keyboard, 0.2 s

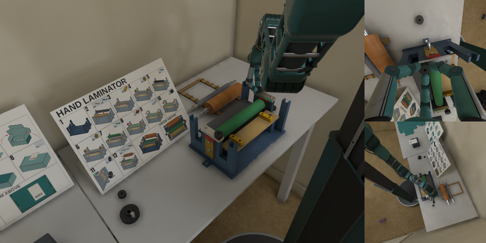R 245 538 783, 0 99 -14, 1 -14 -99, 21, tips 0 -20 152, 16 9 152, -16 9 152. Base. Camera 695, -5 66 75, 100 7 0

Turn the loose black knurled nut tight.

> x15 thumb 0 -1 1 index 1 2 1 middle -2 2 1
